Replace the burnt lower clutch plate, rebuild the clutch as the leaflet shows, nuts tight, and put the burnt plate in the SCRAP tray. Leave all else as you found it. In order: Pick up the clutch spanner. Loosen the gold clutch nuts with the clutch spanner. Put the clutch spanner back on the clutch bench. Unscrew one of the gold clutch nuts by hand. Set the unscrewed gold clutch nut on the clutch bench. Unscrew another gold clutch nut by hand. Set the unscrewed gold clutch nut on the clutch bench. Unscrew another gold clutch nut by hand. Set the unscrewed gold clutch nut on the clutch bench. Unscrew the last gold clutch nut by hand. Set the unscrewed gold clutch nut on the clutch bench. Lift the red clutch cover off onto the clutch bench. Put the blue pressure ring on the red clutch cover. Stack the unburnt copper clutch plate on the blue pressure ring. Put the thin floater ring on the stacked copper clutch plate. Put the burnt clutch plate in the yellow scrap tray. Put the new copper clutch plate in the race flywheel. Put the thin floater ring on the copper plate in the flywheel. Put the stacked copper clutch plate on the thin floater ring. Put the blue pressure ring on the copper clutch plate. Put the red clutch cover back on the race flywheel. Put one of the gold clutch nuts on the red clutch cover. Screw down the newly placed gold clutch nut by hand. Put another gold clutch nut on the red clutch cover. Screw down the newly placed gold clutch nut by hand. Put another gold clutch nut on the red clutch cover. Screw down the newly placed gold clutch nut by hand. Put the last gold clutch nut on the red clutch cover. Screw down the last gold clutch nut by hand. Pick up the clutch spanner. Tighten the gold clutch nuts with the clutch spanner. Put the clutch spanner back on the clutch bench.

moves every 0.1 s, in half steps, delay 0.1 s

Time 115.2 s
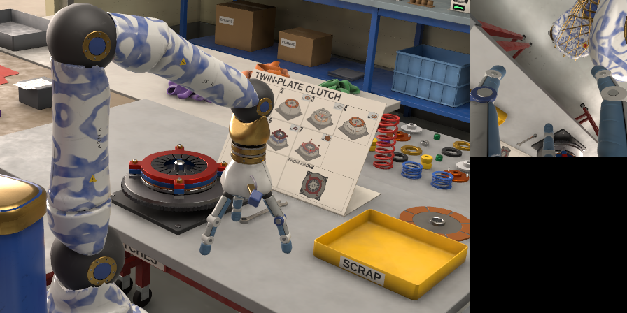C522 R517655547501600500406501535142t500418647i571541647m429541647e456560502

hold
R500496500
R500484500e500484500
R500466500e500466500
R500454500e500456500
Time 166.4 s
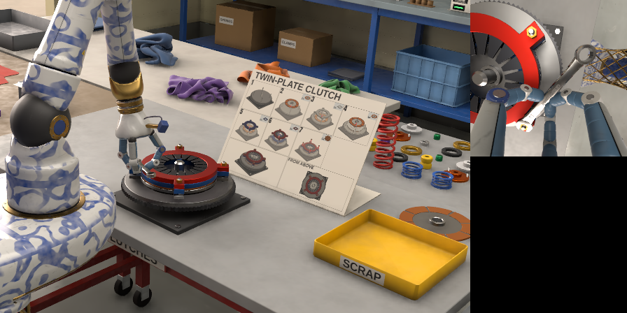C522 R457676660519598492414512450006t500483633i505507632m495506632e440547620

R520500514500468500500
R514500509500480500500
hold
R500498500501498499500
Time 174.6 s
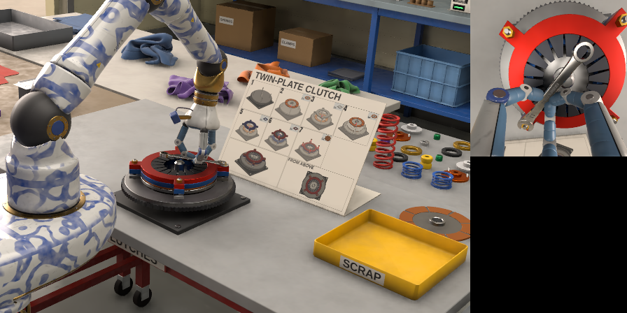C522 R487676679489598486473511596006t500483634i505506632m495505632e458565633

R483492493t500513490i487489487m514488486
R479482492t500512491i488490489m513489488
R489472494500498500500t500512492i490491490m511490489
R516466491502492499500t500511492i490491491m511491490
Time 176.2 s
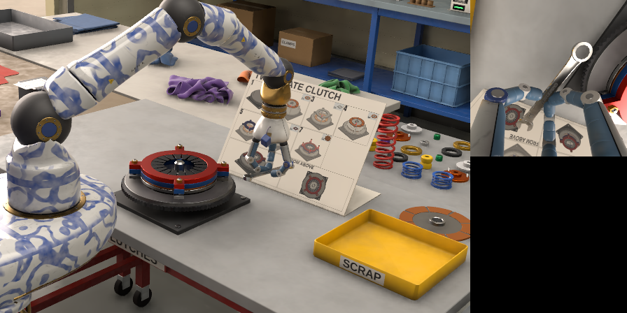C522 R533678668499600499423500564007t500481634i505505632m494505632e480577621

R500570500502500499500
R497568500
R497566500
R498554501
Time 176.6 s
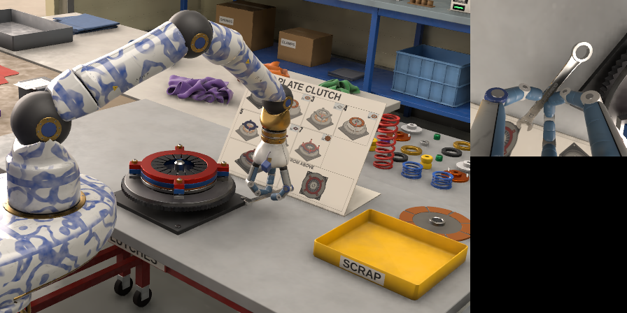C522 R533694668499600499423500564007t500481634i505505632m494505632e484585624

R500540500
R499520498
hold
R500498500
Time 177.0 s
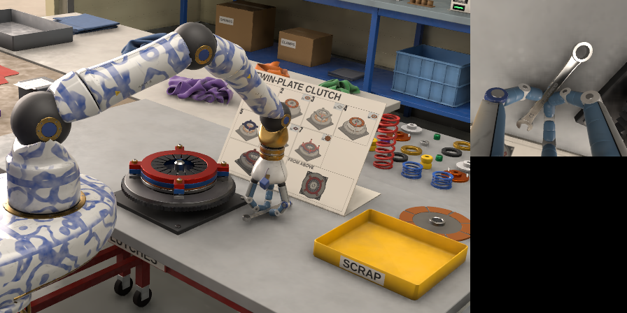C522 R533703668499600499423500564007t500481634i505505632m494505632e486590625

hold
R500500500
R500504500
R500506500
R500508500
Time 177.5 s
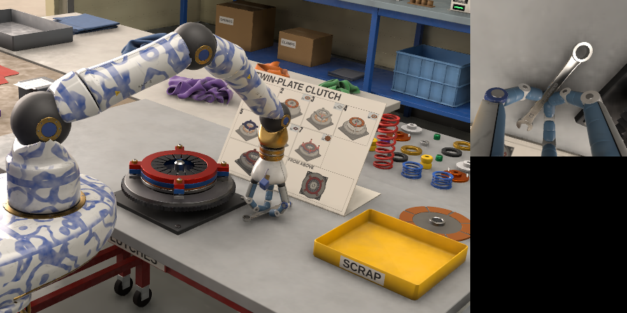C522 R533703668499600500423500564007t500481634i505505632m494505632e486591625

R500508500
R500498500
hold
hold
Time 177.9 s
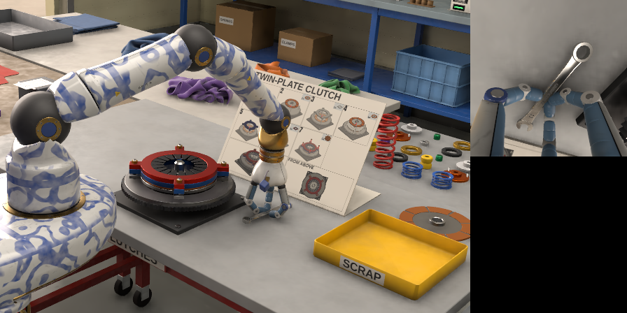C522 R533704668500600500423500564007t500481633i505506632m494505633e486591625

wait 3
R497500500t500508496i494494495m507494494
Rt500503498i498498498m503498498
Rt500499500i500501500m499500500
Ri501500500m499500500
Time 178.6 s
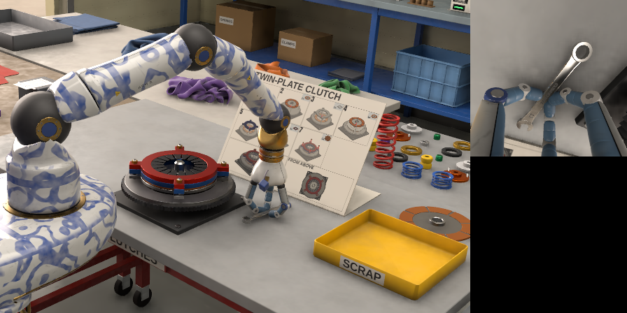C522 R533704668499600500423500564007t500481633i506506632m494505633e486591625

Rt500498500i501500500m499500500
Rt500498499i502500499m498500499
Rt500495499i505502499m495502499
Rt500491499i513506500m486507499
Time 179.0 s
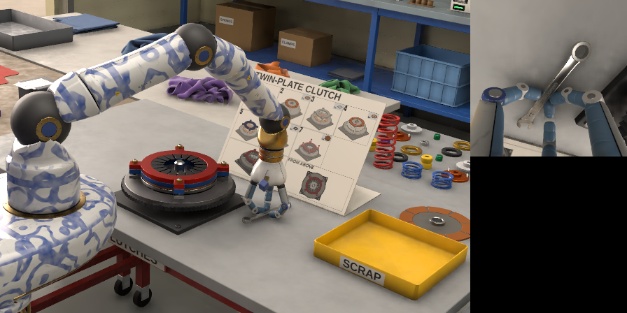C522 R533704668500600500423500564012t500478633i507507633m492506633e486591625

Rt500494501i513506501
Rt500499500
Rt500503500
Rt500503500i502500500
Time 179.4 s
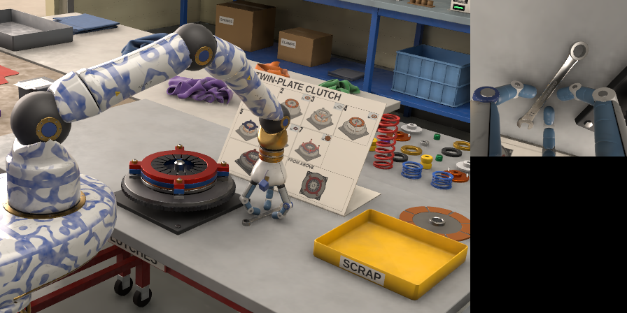C522 R533704668499600500423500564034t500471633i520512633m480512632e486591625

Rt500502500
hold
hold
R500482500m500499500
R500462500500502500500t500503500i497498500m502498500
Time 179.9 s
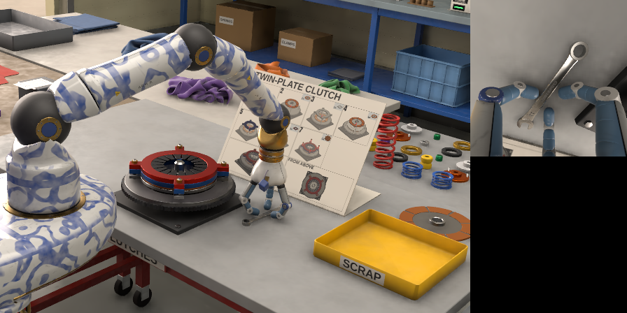C522 R533704668499600500423500564034t500475633i522512633m478513632e486591625

R496446501500514500500t500505500i496498500m504497500
R493444504500532500500t500501500i498499499m501499500
R485450508500564500500t500502498i496498497m504498498
R483460507498592501500t500499500i499500500m501500500
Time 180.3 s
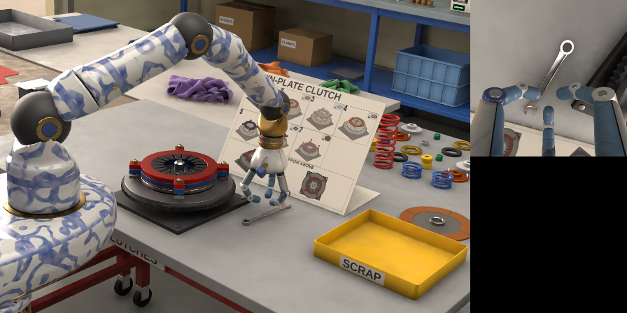C522 R532694669500600500431500572028t500478633i519511633m481511632e483584624

R478466509498606501500t500502499i497498499m503498499
R478468511498608501500t500503499i495497498m504497498
R477468510500608500500t500500501i500500501m500500501
R477468510500610500500t500502500i499499500m502499500
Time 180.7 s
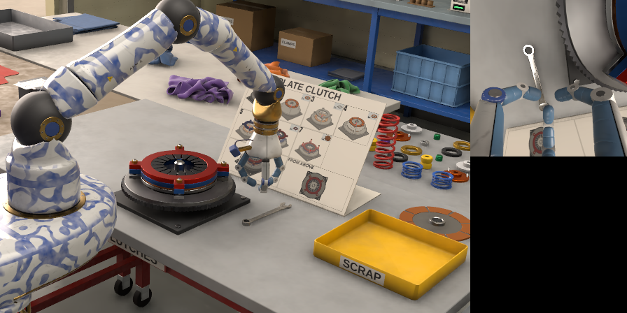C522 R528686671500600500495500600022t500479631i515509631m484509631e476578628

R477468510498610501500t500500501i503502502m498502502
R477468513498610501500
R475470511497610500500m498501501
R474474510498610501500
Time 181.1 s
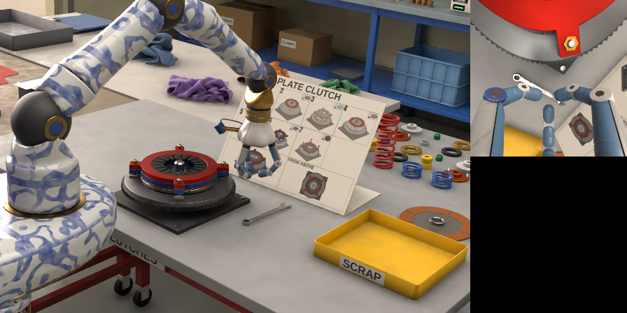C522 R523680673500600501569499573023t500480632i516510632m483510632e467572633

R474476513498608501500
R472480514498608501500
R475484511497610500500
R480488510499610498500
